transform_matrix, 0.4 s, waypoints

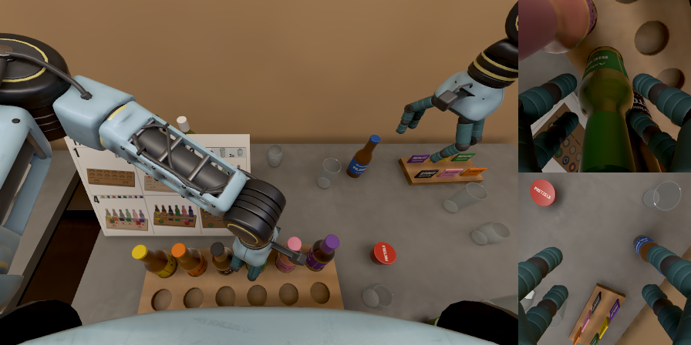R 423 -332 1124, -5 10 -99, 87 49 1, 66, tips 18 -41 131, 19 41 131, -19 41 131, -19 -41 131. L 242 5 965, 0 0 -100, -88 47 0, 43, tips 19 30 131, 19 -30 131, -19 -31 131, -19 31 131. Base. Head 0 57. Camera 123 -2 1468, 54 0 -84, 0 -100 0
right matrix: -0.485 0.873 -0.049 0.423 0.867 0.488 0.104 -0.332 0.115 0.008 -0.993 1.124; gripper: 0.066; thumb: 0.018 -0.041 0.131; index: 0.019 0.041 0.131; middle: -0.019 0.041 0.131; ring: -0.019 -0.041 0.131
left matrix: -0.467 -0.884 -0.002 0.242 -0.884 0.467 0.003 0.005 -0.001 0.003 -1.000 0.965; gripper: 0.043; thumb: 0.019 0.030 0.131; index: 0.019 -0.030 0.131; middle: -0.019 -0.031 0.131; ring: -0.019 0.031 0.131
base: 0.000 0.000 0.000
head: 0.002 0.999

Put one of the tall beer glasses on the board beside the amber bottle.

right matrix: -0.485 0.873 -0.049 0.423 0.867 0.488 0.102 -0.331 0.113 0.007 -0.994 1.124
left matrix: -0.468 -0.884 -0.003 0.242 -0.884 0.468 0.004 0.006 -0.002 0.004 -1.000 1.043; gripper: 0.067; thumb: 0.019 0.042 0.131; index: 0.019 -0.041 0.131; middle: -0.019 -0.042 0.131; ring: -0.019 0.042 0.131
head: 0.003 0.999
